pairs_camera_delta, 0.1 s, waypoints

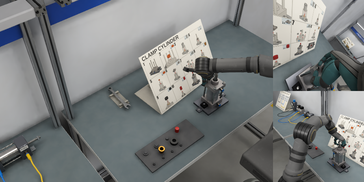R 321 -40 1516, 3 69 73, 57 -61 55, 11, tips 14 23 90, 14 56 92, 6 36 62. Base. Camera 1220, -3 -69 -72

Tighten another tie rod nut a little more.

position x=+1 y=+2 z=+0 rotation rx=-0.3 ry=-6.5 rz=-6.9 grip=+1 thumb thumb_x=+0 thumb_y=+0 thumb_z=+0 index index_x=+0 index_y=+0 index_z=+0 middle middle_x=+0 middle_y=+0 middle_z=+0 | base forward=+0 left=+0 turn_left=+0.0
